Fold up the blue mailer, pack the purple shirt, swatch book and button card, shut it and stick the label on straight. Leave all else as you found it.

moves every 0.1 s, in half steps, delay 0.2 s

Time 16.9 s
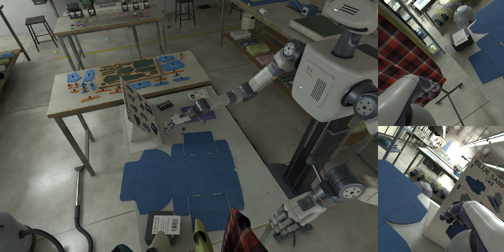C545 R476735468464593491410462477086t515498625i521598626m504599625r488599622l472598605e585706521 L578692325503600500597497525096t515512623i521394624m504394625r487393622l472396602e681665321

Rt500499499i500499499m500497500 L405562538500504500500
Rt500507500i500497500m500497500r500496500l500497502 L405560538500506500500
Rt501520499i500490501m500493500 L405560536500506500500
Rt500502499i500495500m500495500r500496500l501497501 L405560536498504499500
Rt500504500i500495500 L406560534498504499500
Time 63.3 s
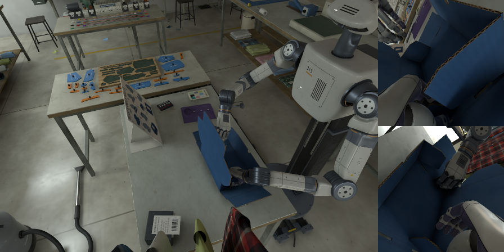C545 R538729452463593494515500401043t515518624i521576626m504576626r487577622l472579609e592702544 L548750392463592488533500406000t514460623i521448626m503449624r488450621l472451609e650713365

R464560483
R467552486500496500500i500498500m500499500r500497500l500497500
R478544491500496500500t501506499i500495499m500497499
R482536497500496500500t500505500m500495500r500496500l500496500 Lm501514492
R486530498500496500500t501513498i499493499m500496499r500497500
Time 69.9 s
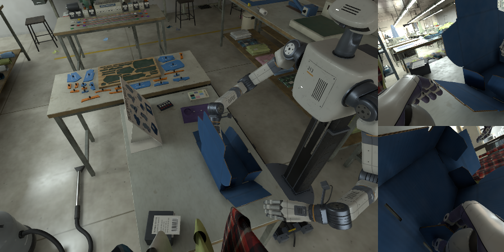C545 R528748449463592487532499405000t516543623i521555625m504553625r487551621l472550608e588703538 L587728351470584545595532503082t515502625i521405626m504405625r487404621l472404606e690713369

L498556533511464504500t500505500i500495500m500495500r500495500l500497498e523514595
L495558536512464502500l500497499e535502576
L495548530510472501500l500499499e536494545
L495526517506484502500l500501501e523494522
Ll500500501
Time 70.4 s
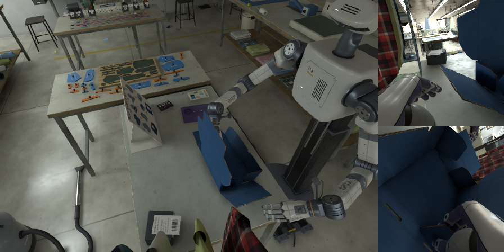C545 R528748449463592486532499405000t516543623i521555625m504553625r487551621l472550608e588703538 L588740358455579543588532535095t515508624i521398625m504399625r487398621l472399604e696716389

hold
Ll500499500
hold
hold
L492504500
hold
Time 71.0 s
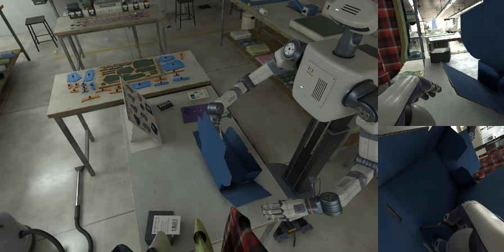C545 R528748449463592487532499405000t516543623i521555625m504553625r487551621l472550608e588703538 L588742359452577541586532539095t515508624i521398625m504398625r487397621l472399604e699715392

L492504500
hold
hold
hold
L488506534501496498500t500502500i500499500m500498500r500498500l500499499e514496510
L481510567502490499500t500503499i500498499m500497500r500497500l500498499e526492523
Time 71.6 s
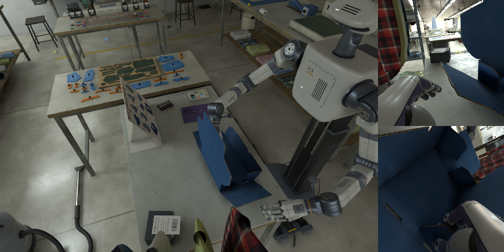C545 R528748449463592487532499405000t516543623i521555625m504553625r487551621l472550608e588703538 L588742359452577542586532539095t515508624i521398625m504398625r487397621l472398604e699715392

L479508590502486499500e531490537
L477500587502484501500t500502500i500496499m500497500r500498500e521492546
L477492583499484502500l500499500e510496562
L477490575498484501500e505496564
L482492551e512494516
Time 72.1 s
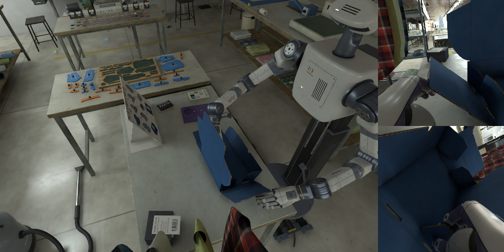C545 R528748449463592487532499405000t516543623i521555625m504553625r487551621l472550608e588703538 L584742375449577538582531548096t515511623i521398625m504395625r487394621l472396603e703714398

L489496522498496499500i500497499e519490458
Le525488420
Le520486416
Li501500500e515484419
Li500501500e510482426
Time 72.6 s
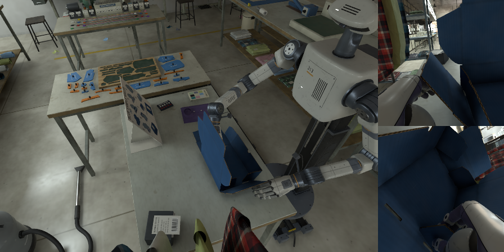C545 R528748449463592487532499405000t516543623i521555625m504553625r487551621l472550608e588703538 L582741383446577534579533552096t515512623i521394624m504394625r487394621l472397603e707712398

Le505482430
Le502482434
Le499482437
L491500510500498500500e496492465
L483496536498492501500e491516537
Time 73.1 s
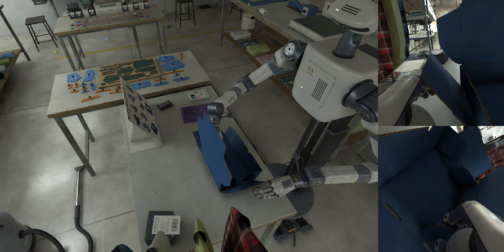C545 R528748449463592487532499405000t516543623i521555625m504553625r487551621l472550608e588703538 L582741383446577534579533552096t515512623i521395624m504394625r487394621l472397603e709708380

L474492559494486500500e484534600
L467488567492484500500e477536623
L463488553490486499500e471528602
L459490538492490500500i501500500e465524560
L454490521491494501500e459522523
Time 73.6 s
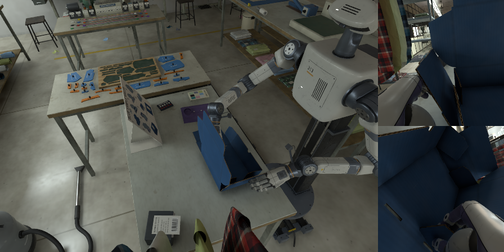C545 R528748450463592487531499405000t516543623i521555625m504553625r487551621l473550608e588703538 L578739393443578526574535558096t515512623i520394624m504394625r487394621l472397603e706711390

L446488511489498501500e450522493
L450486506484502497500i501500500e450518472
R515536500 L461484511476512495500i501502500e458512454
L474484517469520491500i501503501e466506441
L480488523468526488500i501504502e468502434
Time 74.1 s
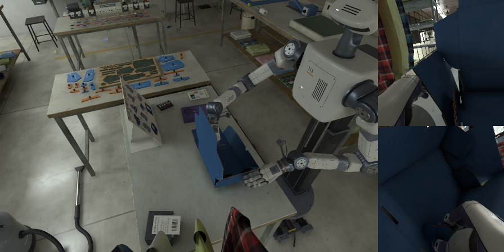C545 R525747450462591487530499405000t516542623i521555625m504550624r488546619l473549608e588702538 L570735394439577519570541558096t514513622i521395624m504394625r487394621l472397603e699716395

L480492525467526486500i501504502e462500427
L479502529467528484500i500505501e456498424
Rt506540475i499477489 L477508528466528481500e447498427
L480514523467526477500
L485516521470522474500i500501500
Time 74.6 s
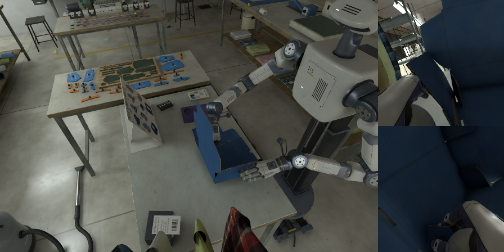C545 R525748451462592488530499404000t518541624i521555625m504547622r488546619l473549608e588702538 L567732397445582514581548535096t515512623i522401626m504394625r487394621l472397603e694715380

L487518521471518470500i500503501
L487520523474516469500i501502501
L487520521475514465500i502502501
L488520517480518464500t500499501i503503501m500501500r500501500l500499500
L491512510484528470500
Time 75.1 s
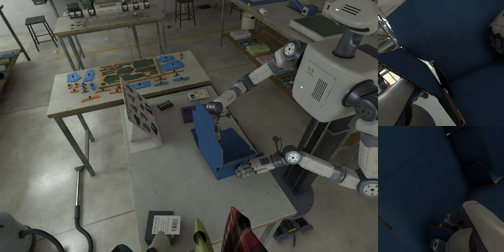C545 R525747451462592488530500405000t518541624i519554625m504546622r488546619l473549608e588702538 L566735400462592504592537513096t515512623i517403626m504394625r487394621l472397603e682714368

L491508501489538474500t500498501i506504501m500502500r500502500l500501500
L494504500493544477500i507502501
L492504500494546477500t500497501i506496500m501500500r500502500l500501501
L492502500494544479500t500493502i505493499m500501500
L489502501493544481500t500487503i504495499m500504500r500503500l500502502
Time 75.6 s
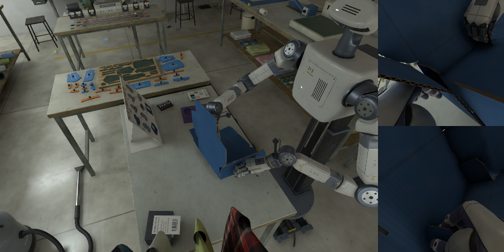C545 R525748451462592488530500405000t519541624i519554624m504546621r488546619l473549608e588702538 L566737398479598502597521488092t515510624i517411627m504396625r487396621l472398603e671709356

L489502503495544482500t500480503i504500499m501506500
L486502504496544484500t501473502i503506500m502507501r500504500l500503502
L486504504496542484500t501471499i502508500m502507500
L484504505496542486500t501484498i501505499r500505500l500504502
L482506505495542488500i501502499m503501499
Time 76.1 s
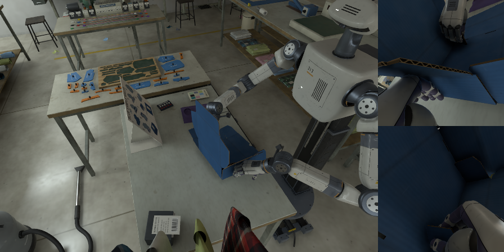C545 R525748451462592488530500405000t519541624i519554624m504546621r488546619l473549608e588702538 L565737396491600503589510456057t515484628i519417627m502407626r487400621l472400605e662699342

L479508506495542490500t500500498m502502499
L477510507495540490500t499509500i501494500m502499500r500501500
L477510512495538490500t499513499i500497499m502502499r500509500l500506502
L477512514493536489500t499522500i500491499m502494500r501505500l500504502
L479510514492536491500t500514499i500496499m502496499r501507500l500506502
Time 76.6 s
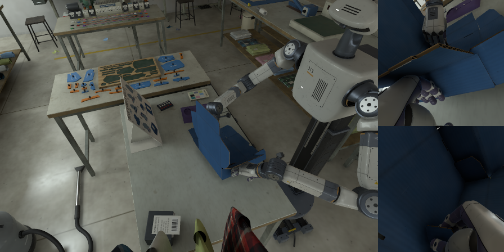C545 R525748451462592488530500405000t519541624i519554624m504546621r488546619l473549608e588702538 L563738394494600503575507434042t516474625i521419626m501416626r487404621l472404607e654693338

L481510515494532492500i500496499m502493499r500502500l500501500
L481510515494530492500t500499499i500503499m502495499r500505500l499500500
L482510517495528490500t500498500i500503500m503492500l499499499
L481510519494526492500i500502500m502496500r500505500l499502499
L485510522496524493500t500491500i500505501m501499500l500502499
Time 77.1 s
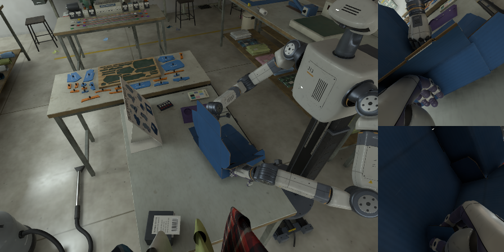C545 R525748451462592489530500404000t521541624i519553624m505544621r488546619l473549608e588702538 L560740393496600503555504417059t515492624i521414625m503421625r487414621l473414610e648692338

L486512525496524493500t501481498i500509500m501504499r500505500l500504499
L486512525494522492500t502467493i500518498m501506498
L484512524492520491500t502472493i500517497m501506498r500506500l500505500
L485512522492520493500t499510502i500499501m500492502r500504500
L487518521492518493500t498518505i500494502m499489503r500505500l500505500
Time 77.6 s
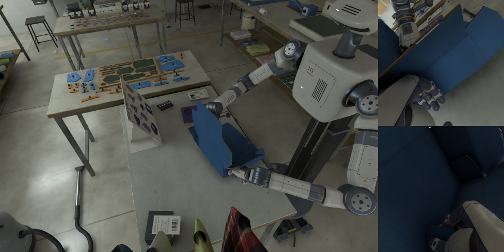C545 R525748451462592488530500405000t521541624i519553624m505544620r488546619l475549608e588702538 L559742394496600505540506409020t517466621i521429624m504433623r487420621l473418609e643692340

L487528521m499487503r500503500
L488536519490508491500t499503501i500502500m499491502r500505500l500504500
L491536516t500499500m499491502r500503500
L491530514t500498500i500501500m499498501r500504500l500505500
L493518515t501489498i500504499m500502499
